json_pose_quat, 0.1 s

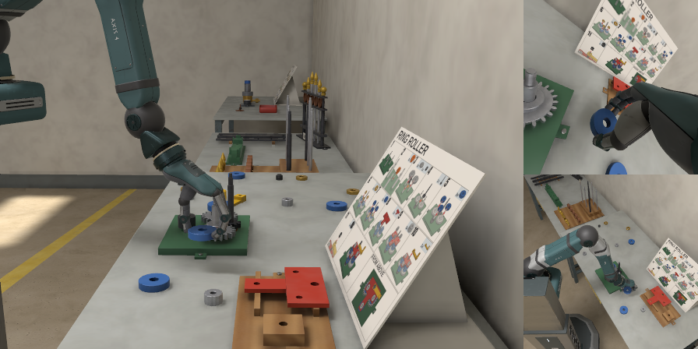R 140 -506 82, 0 0 -100, 13 -99 0, 49, tips 15 12 124, 24 76 125, 6 76 125. Base. Camera -705 -1114 437, 85 48 -23, 50 -87 1
{"arm": {"position": [0.140, -0.506, 0.082], "rotation": [0.001, 0.998, 0.064, 0.000], "gripper": 0.049, "thumb": [0.015, 0.012, 0.124], "index": [0.024, 0.076, 0.125], "middle": [0.006, 0.076, 0.125]}, "base": [0.000, 0.000, 0.000]}

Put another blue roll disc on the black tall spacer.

{"arm": {"position": [0.173, -0.472, 0.110], "rotation": [0.001, 0.995, 0.103, 0.000], "gripper": 0.034, "thumb": [0.016, 0.029, 0.123], "index": [0.023, 0.067, 0.124], "middle": [0.006, 0.068, 0.123]}}
